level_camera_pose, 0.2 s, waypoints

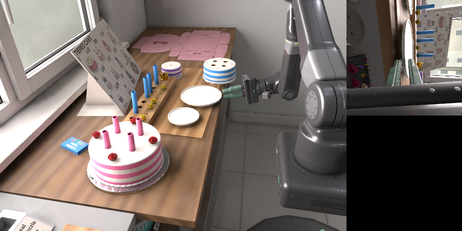R 180 586 1071, -98 20 5, -20 -98 1, 15. Base. Camera 612, -3 53 84, 100 6 0
R545647518402520505480402501015 B500500500

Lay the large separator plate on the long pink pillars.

R541647518402521505479402501015
